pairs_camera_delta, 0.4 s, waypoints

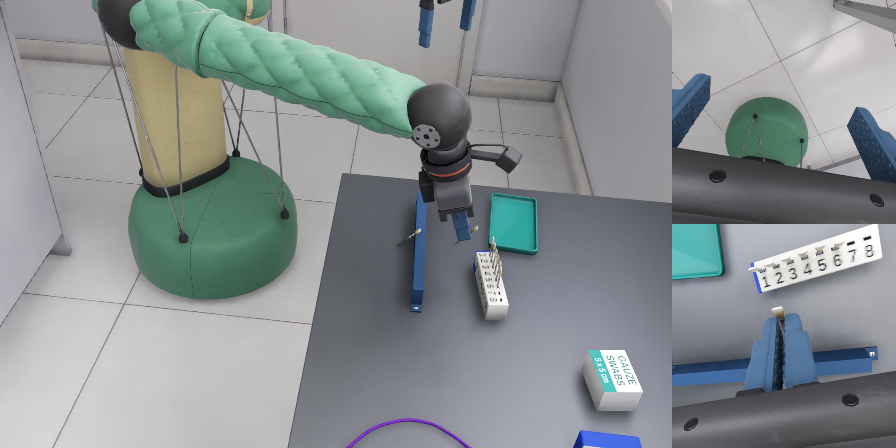R 190 8 1053, 28 71 65, -6 69 -72, 5. L 208 -364 1332, -3 78 63, -73 41 -55, 110. Camera 755, 3 -78 -62

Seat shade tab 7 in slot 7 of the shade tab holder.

R: position x=+21 y=+34 z=-32 rotation rx=-0.6 ry=+10.8 rz=-13.7 grip=+2 | L: position x=+0 y=+0 z=+0
